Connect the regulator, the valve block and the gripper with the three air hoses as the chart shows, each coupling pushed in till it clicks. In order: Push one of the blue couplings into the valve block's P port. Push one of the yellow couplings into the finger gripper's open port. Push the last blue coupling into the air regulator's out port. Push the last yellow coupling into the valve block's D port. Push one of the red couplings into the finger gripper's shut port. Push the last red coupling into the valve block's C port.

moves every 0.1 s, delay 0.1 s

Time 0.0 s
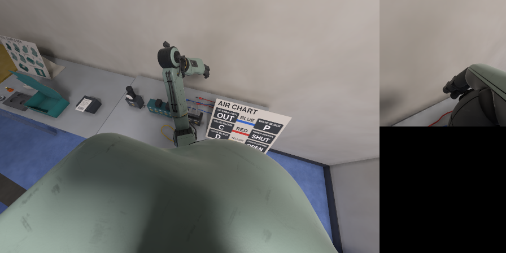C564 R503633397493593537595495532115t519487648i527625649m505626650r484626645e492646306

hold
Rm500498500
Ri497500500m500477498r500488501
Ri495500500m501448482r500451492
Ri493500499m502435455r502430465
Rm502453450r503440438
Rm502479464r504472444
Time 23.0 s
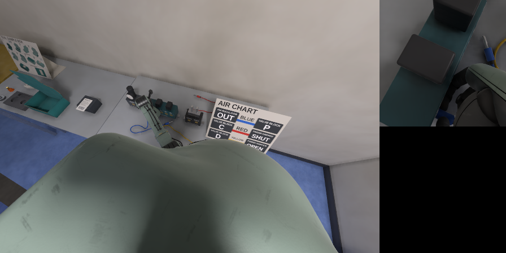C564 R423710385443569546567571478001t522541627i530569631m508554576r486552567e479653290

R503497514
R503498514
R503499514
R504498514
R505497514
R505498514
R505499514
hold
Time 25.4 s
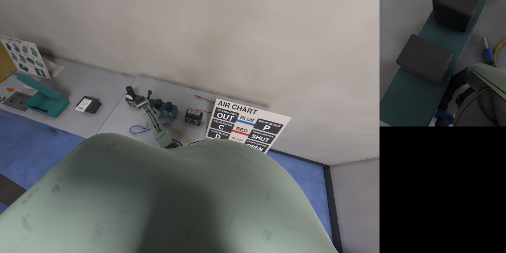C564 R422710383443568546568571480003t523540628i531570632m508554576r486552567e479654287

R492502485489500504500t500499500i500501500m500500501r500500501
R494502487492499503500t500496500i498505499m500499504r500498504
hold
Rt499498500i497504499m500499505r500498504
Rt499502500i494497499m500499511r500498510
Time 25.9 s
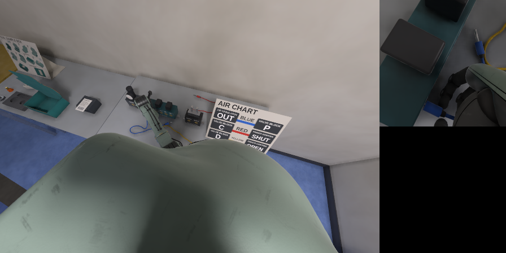C564 R420711377440570538565571472008t523537628i530575632m508553579r486551570e479653288

Rt499504500i495495499
Rt499504500i497495499
Rt500503500i500495500
Ri500495500
Rt500502500i500495500
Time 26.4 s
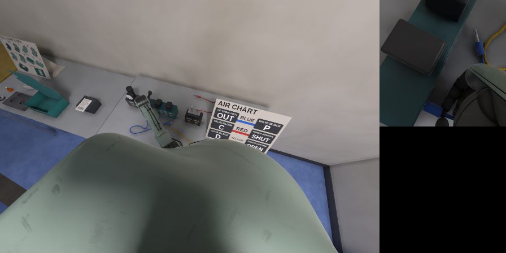C564 R420711377440570538565571472001t522540628i524570631m508552590r486548580e479653288

Rt500503500i501495500
Rt500504500i500501500
Rt500502499i500497498m500500499
Rt501508496i501491495m500500497r500500497
Rt502513492i503485491m500499496r500500496
Rt502516492i503484491m500500496
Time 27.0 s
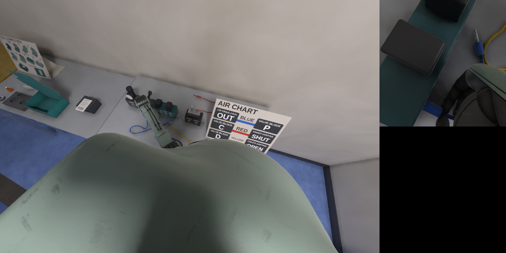C564 R420711377440570538565571472000t522543628i525566630m508552588r486549578e479653288

Ri503484491m500500496r500500497
Rm500500496r500500497
R501499501m500500496r500500497
R501498505m500500496r500501497
R502497508m500500496r500501497
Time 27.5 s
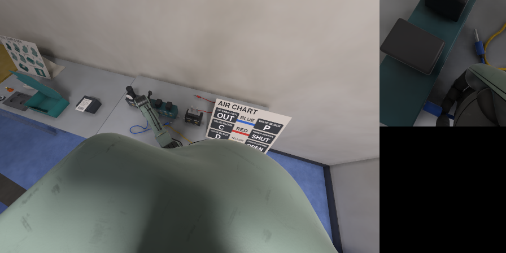C564 R420711378440570538565571472000t522544628i525566630m508552582r486549573e478653289

R503497510
R503497512500500500500t503515492m500501497r500501497
R503497512
R503497511
R503497511i503483490m500501499r500501498
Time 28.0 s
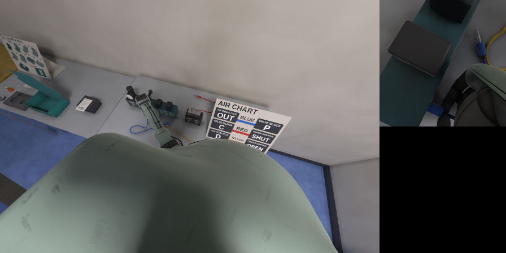C564 R420711380440571537565570471000t521545627i525566631m508553577r486550569e478652291

R504497511501500500500
hold
hold
R502497506
R500497501
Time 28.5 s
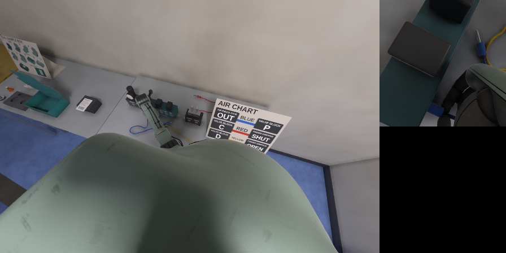C564 R420711380440571538565570471000t521545627i525566631m508554576r486551567e478652291

R499497499
R500497498
R500497499
R499498499
hold
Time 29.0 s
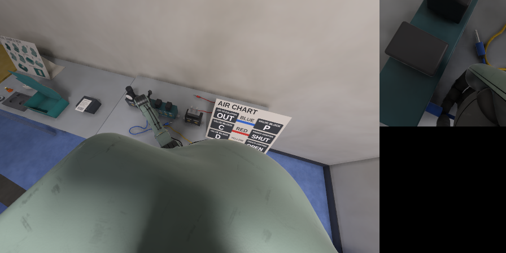C564 R420710378440571538565571471000t522545628i525566631m508554576r486551567e478652289

hold
R500498500
R500498501
R501498501t502510495i502489493m500499503r500499503
R501498501t501501499i500499497m500500507r500497507
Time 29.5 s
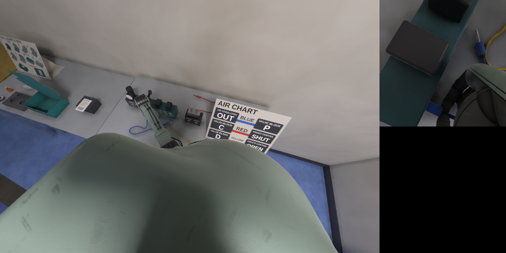C564 R419710378440570538565571471000t522545627i525566631m508554576r486551567e478652289

Rt500495501i499507499m500499512r500499509
Rt500494501i499507499m500499509r500500508
Rt500494502i499506500m500499506r500500506
Rt500497501
Ri500501500r500499502
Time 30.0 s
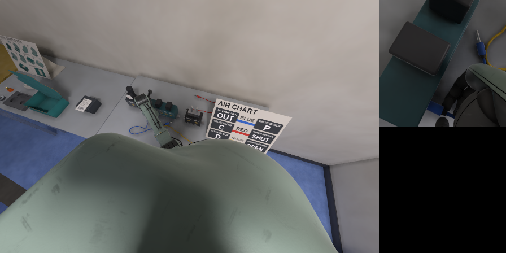C564 R419710379440570538565571472004t522540629i524574630m508552588r486549578e478652290

R502499499
R508491494501501499500t500496500i500503500
R515480489502502499500t500494500i499505500
R518470484505505498500
R518463481508509496500
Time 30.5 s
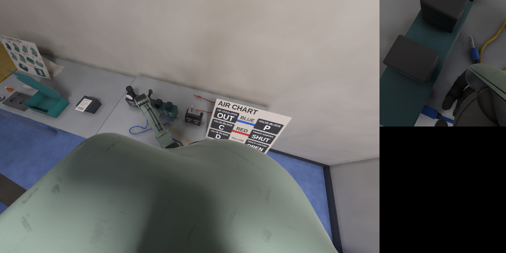C564 R424704376442570541565571472012t522534629i523578630m508552589r486548580e482656284

R517458479511511495500
R516452477512513495500
R516452477512514495500
R515457480512512496500
R512465484510510497500
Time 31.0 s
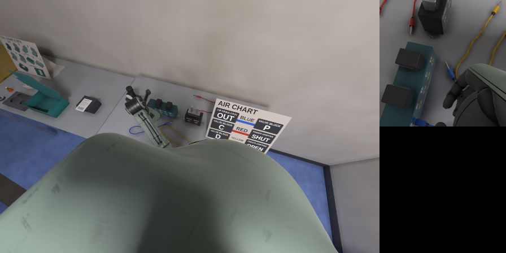C564 R434679365459563566565571472014t522532629i523580630m508552589r486548580e484660272

R509475488507508498500
R505484493504505499500
R502493497
hold
hold
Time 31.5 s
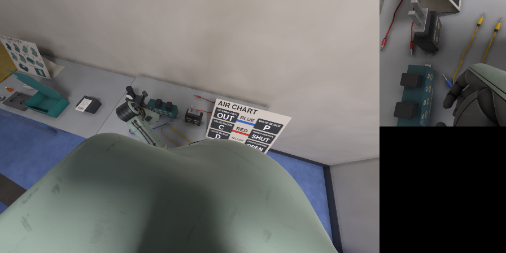C564 R438669361467557575564572473014t522532629i523580630m508552589r486548580e484661270

hold
R500496500e500496499
R500489500e500489499
R500481500e500482500
R500475500e499479501
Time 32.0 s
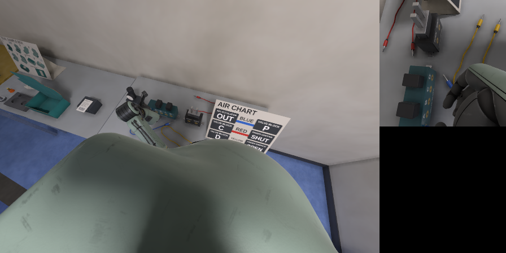C564 R438669361467557575564572473014t522532629i523580630m508552589r486548580e484662270

R500474500e498478501
R500476500e499479501
R500479500e500480500
R500481500e500480499
R500481500e501480499
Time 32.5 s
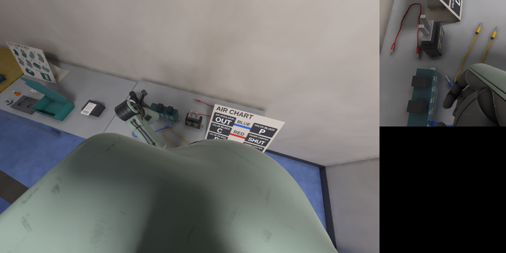C564 R438667361467557575564572473014t522532629i523580630m508552589r486548580e483661271

R500485499e502481497
R500493499e503488497
R500498500
hold
hold
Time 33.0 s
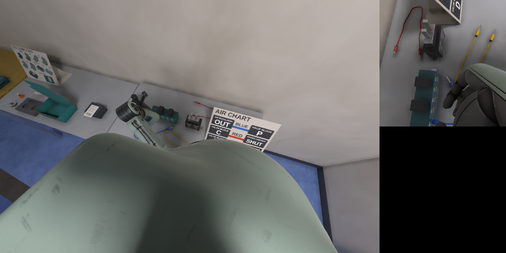C564 R438669361467558575564572473014t522532629i523580630m508552589r486548580e483661270

hold
hold
B500500498
B499500494
B497500488
B496500482
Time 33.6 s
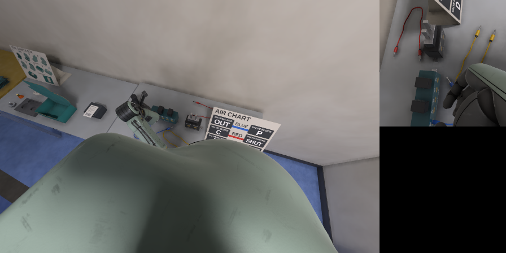C564 R438669361467557575564572473014t522532629i523580630m508552589r486548580e483661270

B496500476
R501500500 B495500472
B494500467
R501500500 B493500462
B492500458
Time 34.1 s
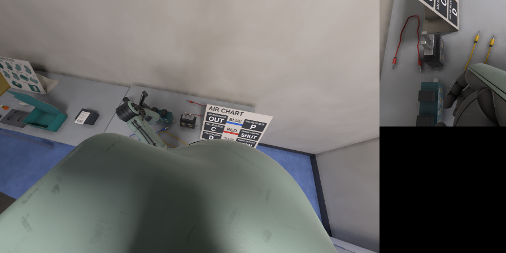C564 R438669361467557575564572473014t522532629i523580630m508552589r486548580e484661270

B491500454
B490500449
B490501445
B490501443
B489501441
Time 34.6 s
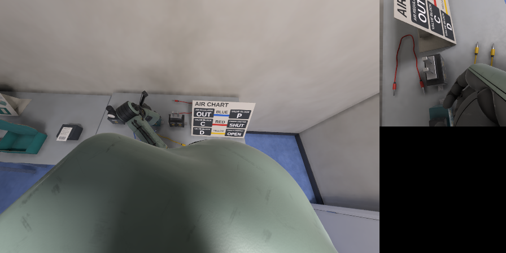C564 R438669361467557575564572473014t522532629i523580630m508552589r486548580e484661270

R501500500 B488501438
B487501436
B487501434
B487501432
B487501431
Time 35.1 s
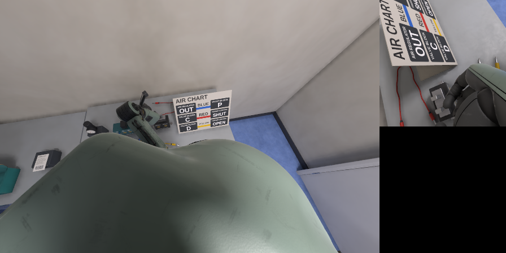C564 R439669361467557575564572473014t522532629i523580630m508552589r486548580e484661270

R500500501 B487501431
B487501431
B487501431
B487501432
B488501434
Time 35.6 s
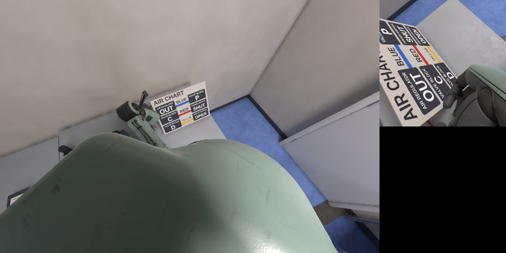C564 R439669361467557575564572473014t522532629i523580630m508552589r486548580e484661270

B488501435
B488501437
B488501439
B489501443
B490501446
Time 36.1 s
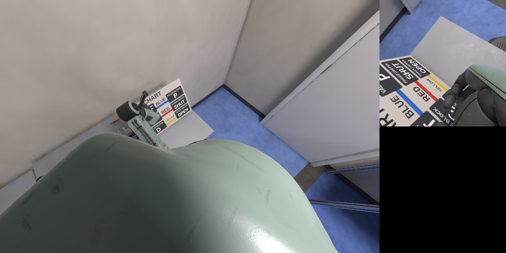C564 R439669361467557575564572473014t522532629i523580630m508552589r486548580e484661270

B491501449
R500500500 B491501453
B492501457
B493501462
B494501466
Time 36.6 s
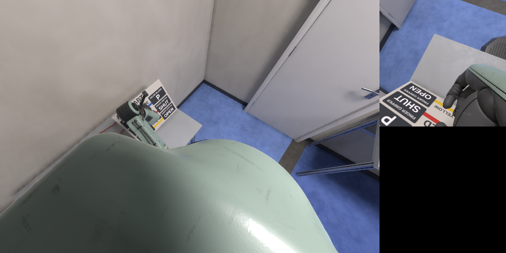C564 R439669361467557575564572473014t522532629i523580630m508552589r486548580e484661270

B494501471
R499500500 B495501476
B497501481
B498501486
B499501492
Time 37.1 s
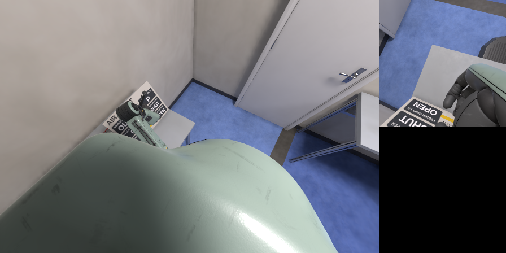C564 R438669361467557575564572473014t522532629i523580630m508552589r486548580e484661270

B499501497
B495501499
B486501500
B477500502
B469500506
